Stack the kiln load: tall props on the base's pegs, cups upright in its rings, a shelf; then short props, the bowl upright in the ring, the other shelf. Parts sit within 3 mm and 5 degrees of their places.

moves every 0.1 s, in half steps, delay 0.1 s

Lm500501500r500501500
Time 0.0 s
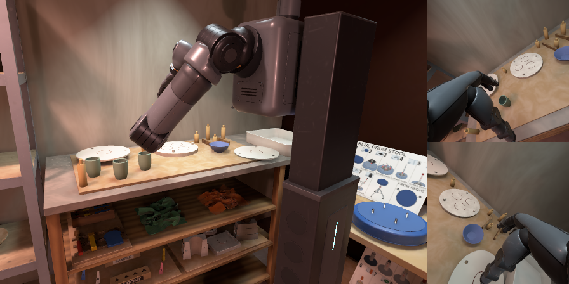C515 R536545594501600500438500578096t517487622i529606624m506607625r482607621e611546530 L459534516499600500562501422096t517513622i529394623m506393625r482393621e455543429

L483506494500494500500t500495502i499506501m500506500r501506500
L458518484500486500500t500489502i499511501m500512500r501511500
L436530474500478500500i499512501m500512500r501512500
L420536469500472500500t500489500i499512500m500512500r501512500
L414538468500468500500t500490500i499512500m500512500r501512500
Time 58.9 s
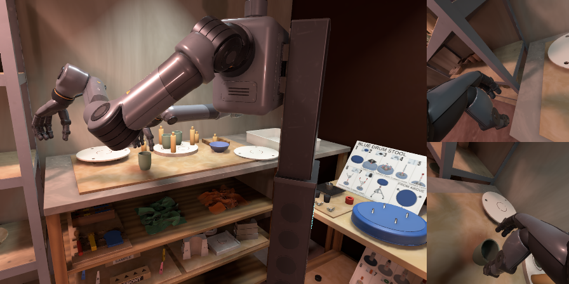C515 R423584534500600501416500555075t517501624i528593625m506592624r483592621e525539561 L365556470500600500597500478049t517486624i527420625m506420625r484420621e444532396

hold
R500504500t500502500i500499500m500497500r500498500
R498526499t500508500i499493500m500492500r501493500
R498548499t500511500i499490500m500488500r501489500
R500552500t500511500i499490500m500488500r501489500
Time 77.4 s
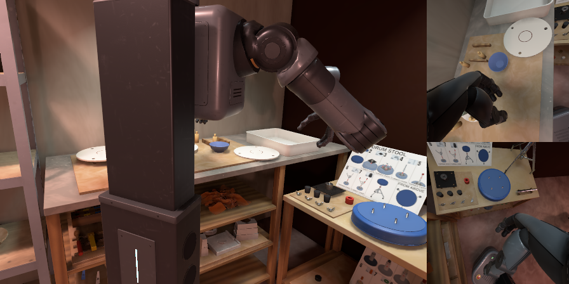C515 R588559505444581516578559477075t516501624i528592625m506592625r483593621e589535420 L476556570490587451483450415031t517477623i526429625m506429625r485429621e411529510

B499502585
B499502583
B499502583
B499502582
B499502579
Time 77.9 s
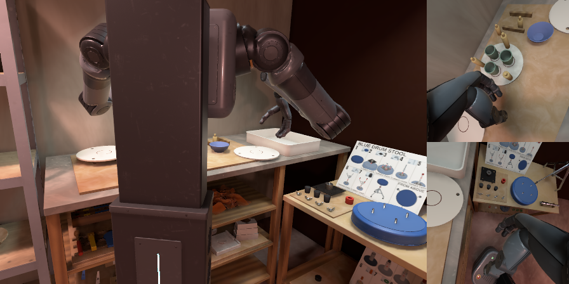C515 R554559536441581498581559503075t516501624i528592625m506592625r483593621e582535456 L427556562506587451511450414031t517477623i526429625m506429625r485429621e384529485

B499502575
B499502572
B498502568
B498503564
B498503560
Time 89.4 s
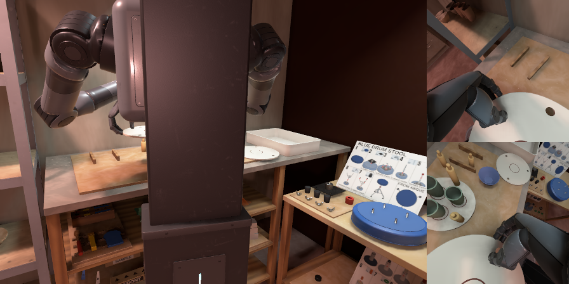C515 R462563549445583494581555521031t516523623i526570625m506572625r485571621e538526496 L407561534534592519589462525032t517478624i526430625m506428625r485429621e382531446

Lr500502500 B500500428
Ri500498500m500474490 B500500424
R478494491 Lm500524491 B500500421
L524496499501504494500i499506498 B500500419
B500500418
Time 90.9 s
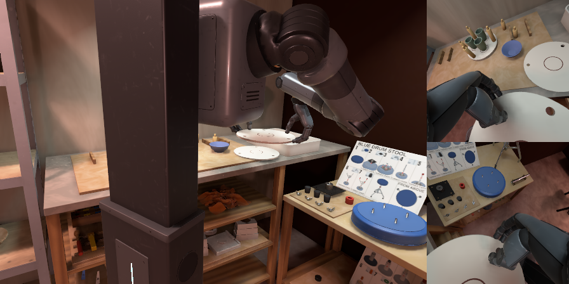C515 R584563511460583540567556451032t516523623i526570625m506572625r485571621e591526419 L537561544536592485576462447032t517478624i526430624m506428624r485429621e453531507

B500500449
Ri500499499 L514496485 B500500455
Rm500472488 L512496484 B500500461
R476494516 Lr500501501 B500500468
Ri500499500 Li500505500m500525490 B500500476
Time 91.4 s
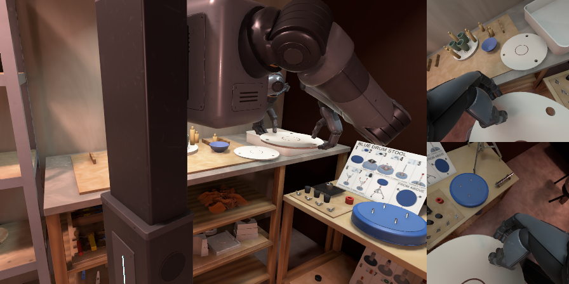C515 R601563491468583546557556440031t516523623i526570624m506571624r485571621e592526398 L562561532533592479565461434032t517478624i526430624m506428624r485429621e474531511

L512496484496500495500 B500500484
R477494518 L510496485 B500500491
B502500498
R478494517505498503500m500473489 Lm500526490r500501499 B508500501
R479496518 B516500501
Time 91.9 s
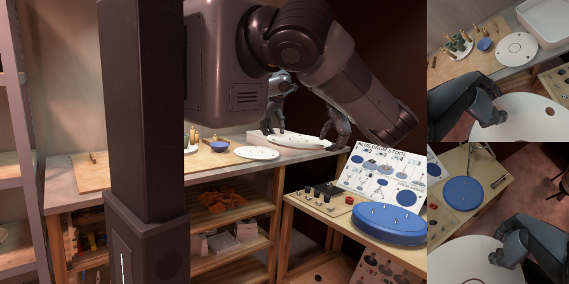C515 R605562487470583547555556438031t516523623i526570624m506571624r485571621e592526392 L567561529533592478562461432032t517478624i526429625m506428625r485429622e480531512

Li500506499 B524500501
Ri500500501 B532500500
Rm500473490 Li500506498 B541500500
B547500500
Lm500526489 B553500500
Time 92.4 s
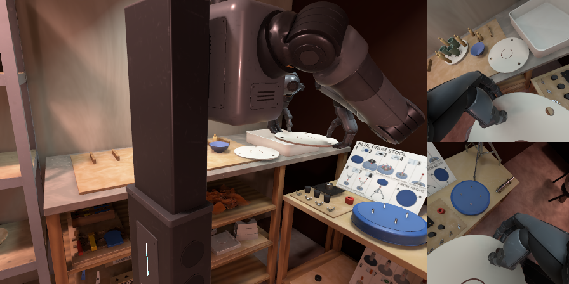C515 R618562498469583547555556438032t516523623i526571625m506571624r485571621e603526402 L580561540533592478563461432032t517478624i526430625m506428625r485429621e491531521

B557500501
Lm500526489 B561500501
Li500505499 B563500501
Ri500499499 B565500501
B565500501
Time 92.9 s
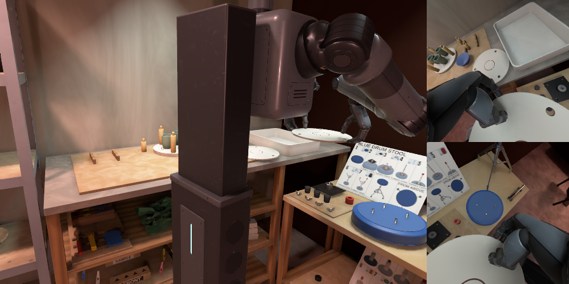C515 R643563520469583547555556438032t516523623i526571625m506572625r485571621e627526423 L604561562533592478563461433032t517478624i526430624m506429625r485429621e515531542

Li500504499 B564500501
Ri500499500 B561500501
B558500501
Ri500498500 Lr500501500 B554500501
B549500501
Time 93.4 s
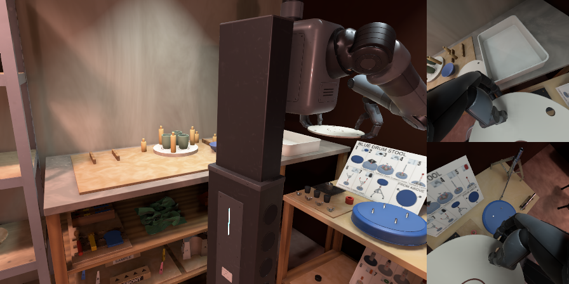C515 R668563543469583547555556438032t516523623i526571625m506572625r485571621e654526446 L630561585533592478563461433032t517478624i526430624m506429625r485429621e541531564

Rm500472489 B542500501
B534500500
Li500504500m500527489 B526500500
B519500500
B510500500
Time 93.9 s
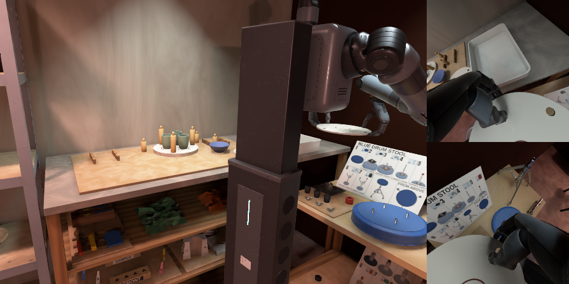C515 R683563556469583547556556438031t516523623i526570625m506571625r485571621e670526460 L645561598533592478563461433032t517478624i526429625m506429625r485429621e557531578

B503500502
B499500507
B499500514
B500500523
B500500531
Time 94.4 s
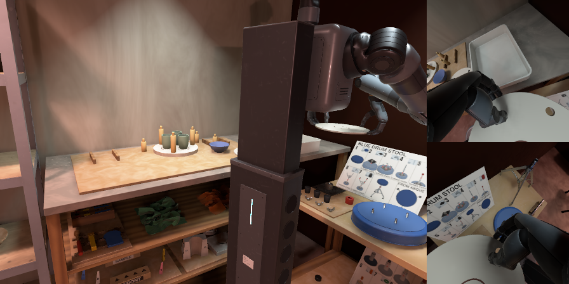C515 R681562559468583546557556440032t516523623i526571625m506571625r485571621e672526464 L642561600533592479565461434032t517478624i526429625m506429625r485429621e557531580

R478496520 B500500537
L512498484i500504499m500527488 B500500543
Rm500473488 B500500548
B500500554
R475494513 B500500560
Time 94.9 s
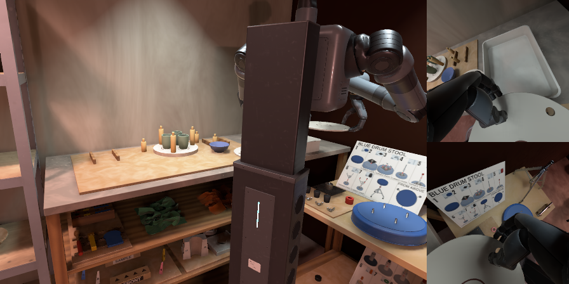C515 R663562580460583539567556451031t516523623i526570625m506571624r485571621e671526485 L617561613537592485576461447032t517478624i526429625m506429624r485429621e536531577

R475496513504498505500 L516496486 B500500565
R474496512i500500499m500474490 B500500570
B500500573
B500500577
Ri500500501 B500500580
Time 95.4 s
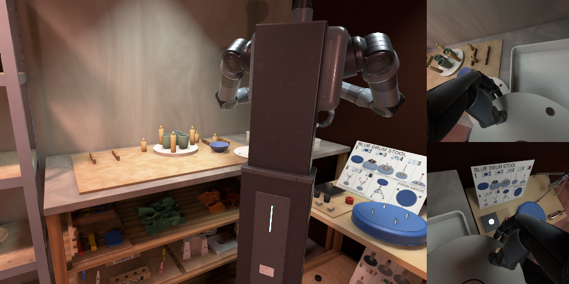C515 R631563603451583527578556471031t516523623i526570624m506571624r485571621e663526513 L577561622539592495587461469032t517478624i526430625m506429624r485429621e508531566

R472494504 B500500582
Rm500474490 B500500583
R473494502503498507500 B500500584
L521496492 B500500584
B500500584
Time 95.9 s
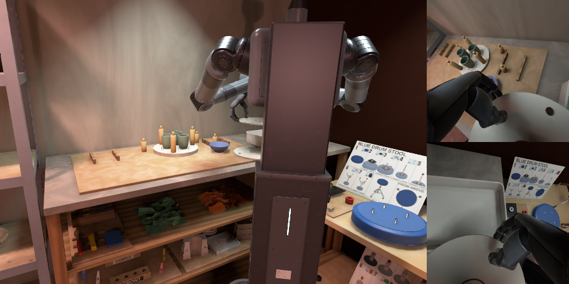C515 R586563617445583510583556497031t516523623i526571625m506571624r485571621e645526543 L529561619539592508592461498032t517478624i526429625m506429624r485429621e481531544

Rm500474490 B500500582
Li500503499 B500500580
B500500577
R476494490 B500500574
B500500570
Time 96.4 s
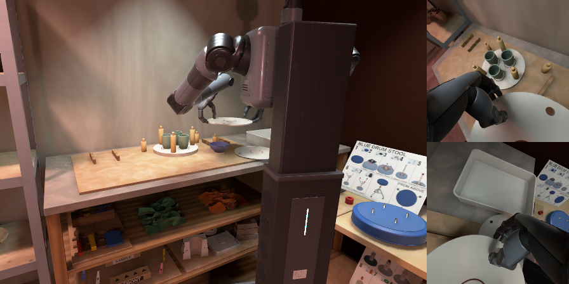C515 R541563618444583493580556521032t516523623i526571625m506571624r485571621e619526564 L486561603535592519589461525032t517478624i526429624m506429624r485429621e463531517

Lm500528488 B500500565
L526498504 B500500560
B500500555
R481496486 L525496509 B500500549
B500500542
